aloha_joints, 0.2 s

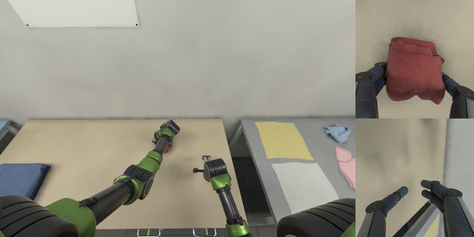R joints -14 -20 117 -1 -92 14, 435 -162 869, 71 0 -71, 71 0 71, 26, tips 0 -22 146, 12 21 147, -12 21 147. L joints -21 25 55 -39 -89 -69, 594 102 797, 7 -2 -100, 9 100 -1, 79, tips 0 48 145, 12 -47 146, -12 -47 147. Torso joints 697. Base. Head 0 52. Camera 109 -1 1697, 62 0 -78, 0 -100 0
[-0.362, 0.439, 0.962, -0.676, -1.556, -1.210, 0.62, 0.000, 0.048, 0.145, 0.012, -0.047, 0.146, -0.012, -0.047, 0.147, -0.238, -0.347, 2.037, -0.025, -1.602, 0.236, 0.21, 0.000, -0.022, 0.146, 0.012, 0.021, 0.147, -0.012, 0.021, 0.147, 0.697, 0.000, 0.000, 0.000, 0.001, 0.900]

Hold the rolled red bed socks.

[-0.363, 0.440, 0.958, -0.678, -1.554, -1.207, 0.52, 0.000, 0.040, 0.145, 0.012, -0.040, 0.146, -0.012, -0.041, 0.147, -0.238, -0.347, 2.037, -0.025, -1.602, 0.237, 0.21, 0.000, -0.022, 0.146, 0.012, 0.022, 0.147, -0.012, 0.021, 0.147, 0.697, 0.000, 0.000, 0.000, 0.004, 0.901]
